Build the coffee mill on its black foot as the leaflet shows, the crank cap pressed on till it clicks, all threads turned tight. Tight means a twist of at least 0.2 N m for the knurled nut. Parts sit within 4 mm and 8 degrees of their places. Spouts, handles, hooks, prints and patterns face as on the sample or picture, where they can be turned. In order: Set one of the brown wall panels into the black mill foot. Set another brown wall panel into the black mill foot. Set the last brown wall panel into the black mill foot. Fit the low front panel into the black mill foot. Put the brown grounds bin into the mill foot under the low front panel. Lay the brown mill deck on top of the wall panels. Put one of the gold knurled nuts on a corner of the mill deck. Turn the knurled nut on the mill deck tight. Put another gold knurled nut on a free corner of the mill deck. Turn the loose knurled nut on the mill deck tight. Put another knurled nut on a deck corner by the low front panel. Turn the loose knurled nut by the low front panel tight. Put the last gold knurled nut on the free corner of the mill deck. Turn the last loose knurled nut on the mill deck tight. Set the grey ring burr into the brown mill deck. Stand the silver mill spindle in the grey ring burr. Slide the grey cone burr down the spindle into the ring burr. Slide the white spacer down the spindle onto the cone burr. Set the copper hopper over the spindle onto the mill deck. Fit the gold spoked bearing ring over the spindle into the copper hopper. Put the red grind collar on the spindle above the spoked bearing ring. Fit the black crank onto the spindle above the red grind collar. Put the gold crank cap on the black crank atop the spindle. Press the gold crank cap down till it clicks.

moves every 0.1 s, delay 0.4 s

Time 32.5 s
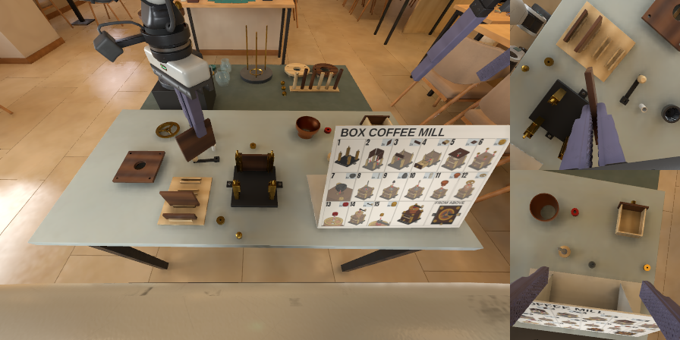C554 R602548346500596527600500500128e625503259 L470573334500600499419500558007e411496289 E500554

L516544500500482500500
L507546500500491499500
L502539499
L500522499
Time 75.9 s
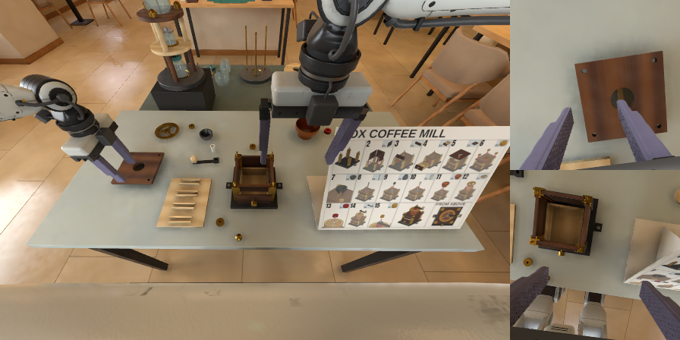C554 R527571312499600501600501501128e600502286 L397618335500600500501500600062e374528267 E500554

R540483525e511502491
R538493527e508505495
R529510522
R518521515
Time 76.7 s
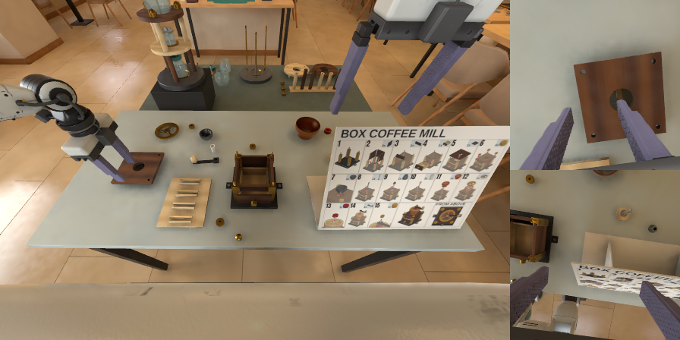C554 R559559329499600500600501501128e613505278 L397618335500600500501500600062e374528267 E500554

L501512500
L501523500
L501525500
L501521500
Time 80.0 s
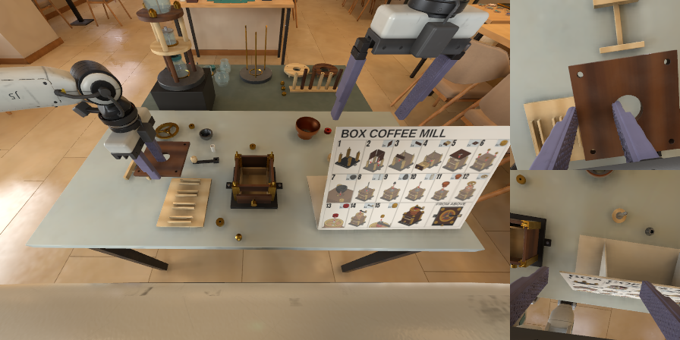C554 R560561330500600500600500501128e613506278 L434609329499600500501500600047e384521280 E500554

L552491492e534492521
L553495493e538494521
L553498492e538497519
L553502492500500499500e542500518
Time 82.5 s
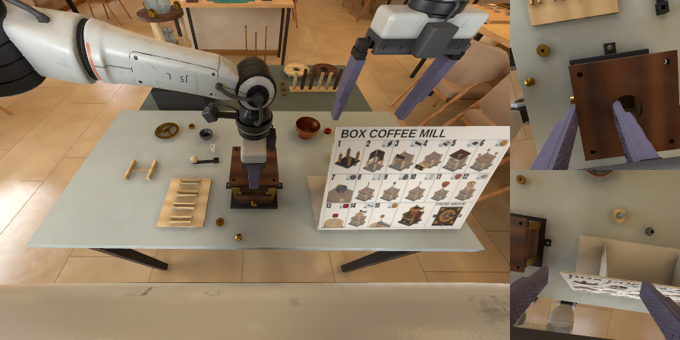C554 R560561330500600500600500501128e613506278 L499606319499600500501500600047e430517303 E500554

L500505500
L500510500500500500515
L500508500
L500503500
hold
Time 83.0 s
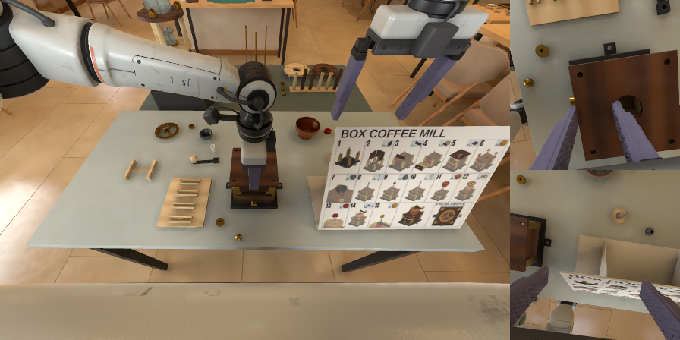C554 R560561330500600500600500501128e613506278 L499607319499600500501500600047e430518303 E500554

hold
hold
hold
hold
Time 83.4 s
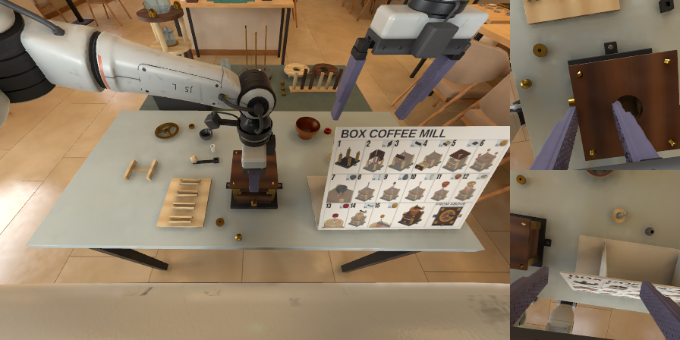C554 R560561330500600500600500501128e613506278 L500610319499600500501500600055e430519303 E500554

R514500500 L500488500
R528500500 L499475500500498500480
R534500500 L495466495500490500500
R531500500 L490464490500481500500
R518500500 L484474487500472499500
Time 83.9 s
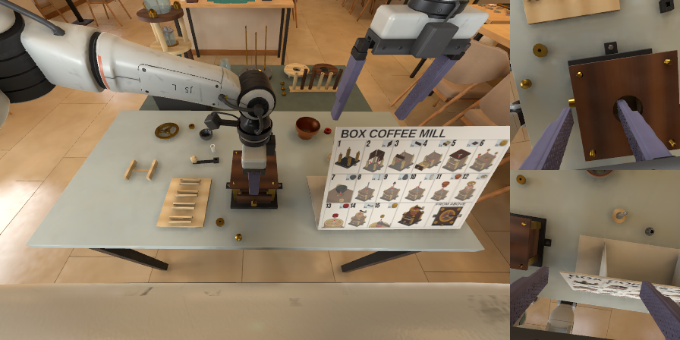C554 R563561330500600500600500501128e614507277 L500608319499600500501500600062e430518303 E500554

R506500500 L480487484499467500500e481483490
L479496483499465500500
L480500483499464500500
L480505483499464500500
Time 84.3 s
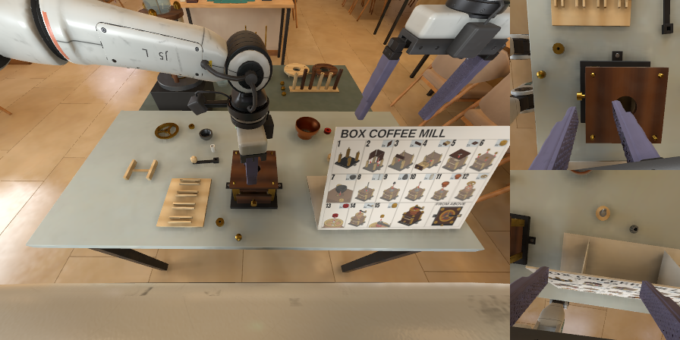C554 R574561330499600500600501501128e619510272 L495594316500600501473499596042e423509300 E500554

L480510483500464500500
L480524484500464500500
L481536484500465500500e493506499
L482542484499467500500e495508501
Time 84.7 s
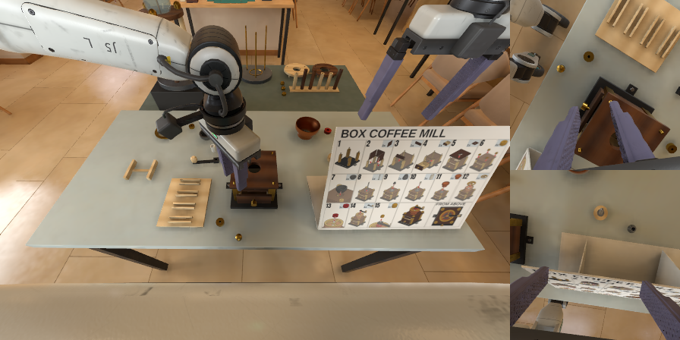C554 R575561330500600500600500501128e620510272 L486593308500600500427500568042e415505295 E500554

L483543486499471500500e497515504
L488541490500480501500
L494534495500489500500
L498519498500495500500
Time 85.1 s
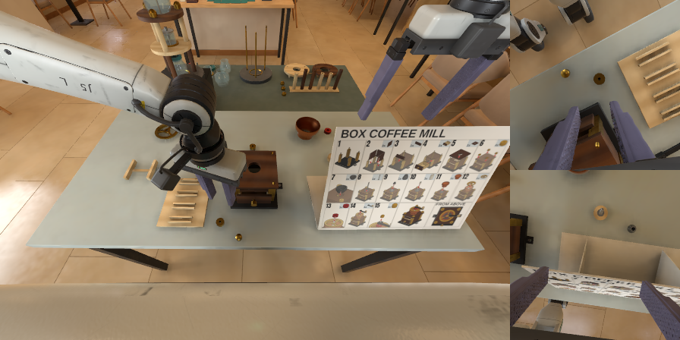C554 R575561330500600500600500501128e620509272 L477608301500600500402500522042e410507294 E500554

hold
L500500500
hold
L500502500
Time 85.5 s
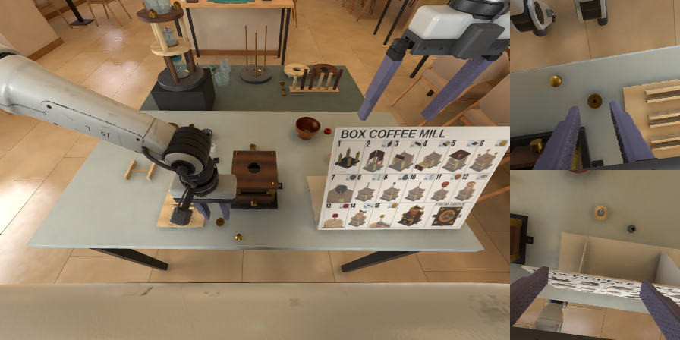C554 R575562330500600500600500501128e620510272 L474622298500600499400500501042e411514297 E500554

L500512500
L501522499
L501524499
L500520500
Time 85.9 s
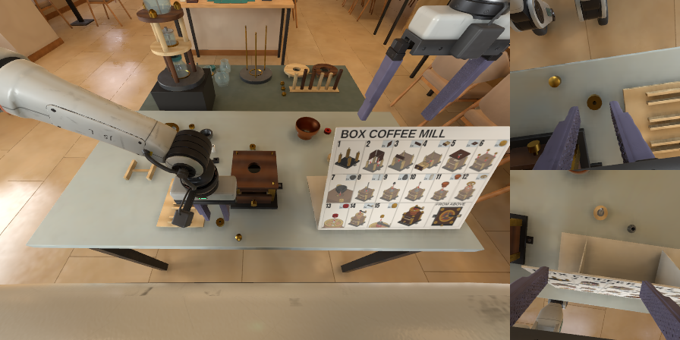C554 R575562330500600500600500501128e620510272 L474623298500600500400500501042e411514297 E500554

L500511500e501511502
L500504500501500500500e497507500
Re499497499 Le498502500
L500500500500500500460
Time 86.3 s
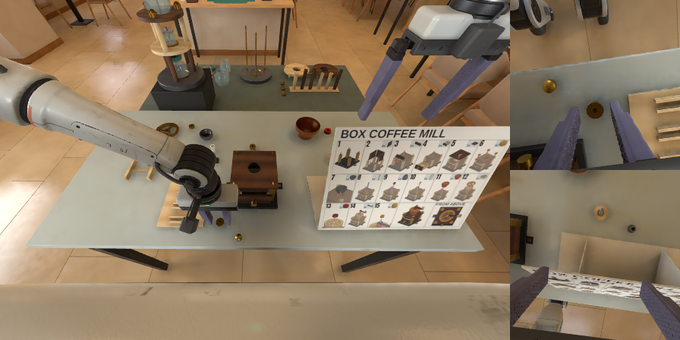C554 R575562330500600500600500501128e620510272 L474632298500600499400500501042e413521299 E500554

L500500500500500500460
L500500500500500500460
L500500500
L500500500500500500470
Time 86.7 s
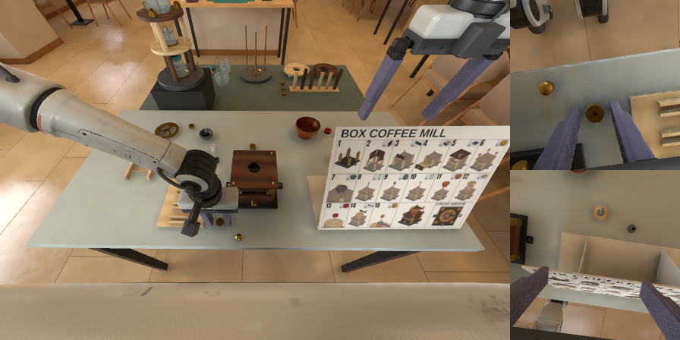C554 R575561330500600500600500501128e619509272 L474633298500600500400500501042e413522299 E500554

hold
hold
hold
L498487504500497500500
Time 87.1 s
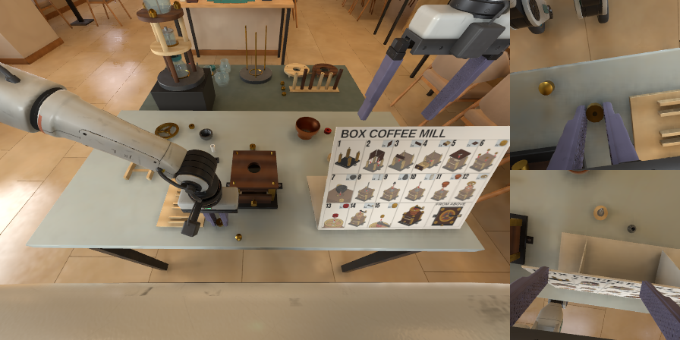C554 R575561330500600500600500501128e620509272 L474633298500600500400500501023e413522299 E500554

L495473509500492500500
L491470520500482500500
L487472530500472500500
L488475534499467500500e489487491
L492477535500466500500
L496477534500465501500
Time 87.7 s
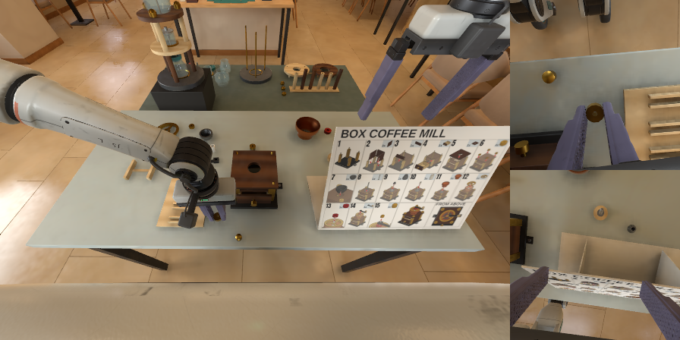C554 R575561330500600500600500501128e619509272 L472624302500600501401500486023e408517296 E500554

L500477532500465500500
L505477531501466500500
L509478530500466501500
L514479529500466500500
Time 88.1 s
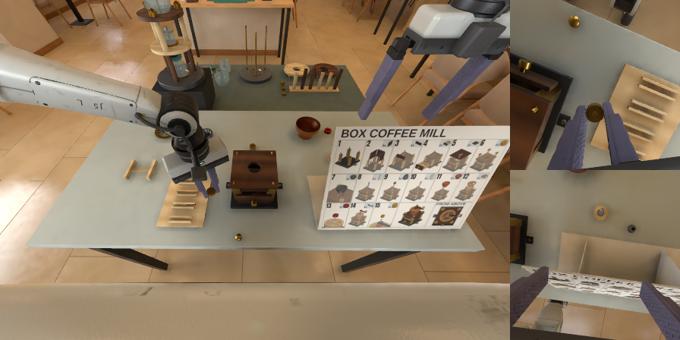C554 R575561330500600500600500501128e619509272 L468613318500600500422500438023e405512294 E500554

L518481529501466500500
L523489527501466500500e531493509
L527497525500466500500
L526502522500470500500
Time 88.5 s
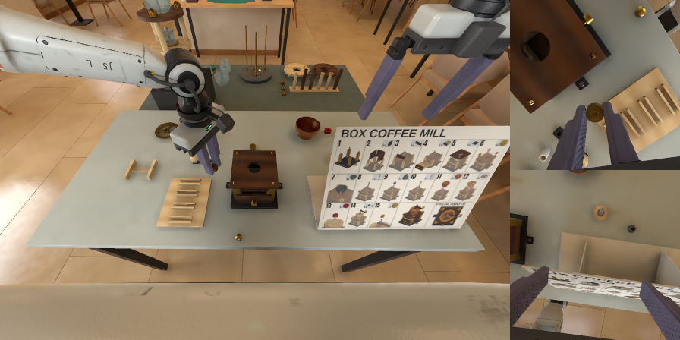C554 R575561330500600500600500501128e619509272 L472603331500600499464499407023e411509295 E500554

L522505517501476500500
L513503509501486500500
hold
L500500500
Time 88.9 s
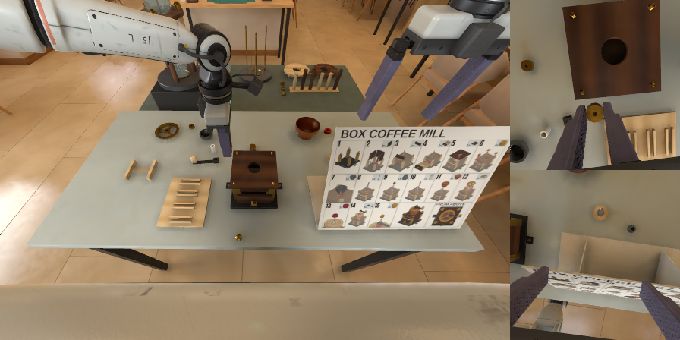C554 R575562330500600500600500501128e619509272 L483601342500600499514499401023e426509300 E500554

hold
hold
L499505499
L498509498500501500500
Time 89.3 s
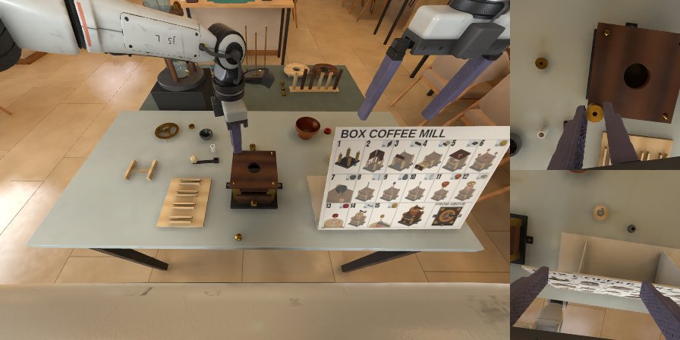C554 R575561330500600500600500501128e620509272 L486601345500600500526500404023e430510301 E500554

L498510499
L500508500
L500505500
L500502500
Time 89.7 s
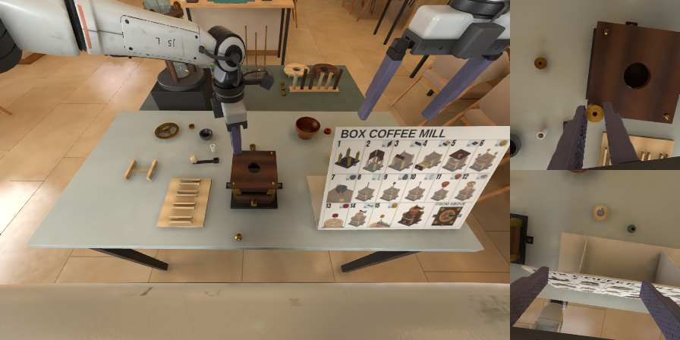C554 R575561330500600500600500501128e620509272 L486603344500600500526500403023e430511301 E500554

hold
hold
L500502500500523499500
L500502500500545499500
L500502500500553500500
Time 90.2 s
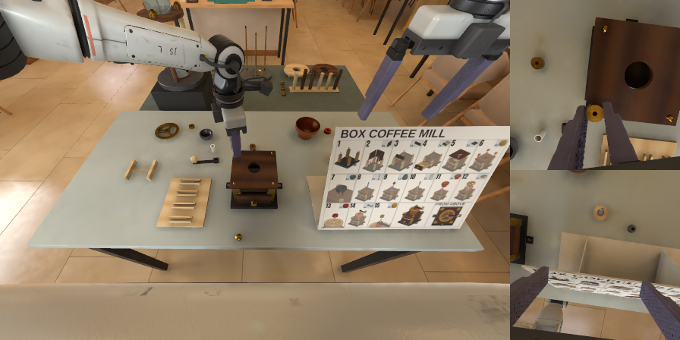C554 R575561330500600500600500501128e620509272 L486605344500600500525500403022e430512301 E500554

L500502500500554500500
L500502500500554500500
L500502500500554500500
L500502499499554500500
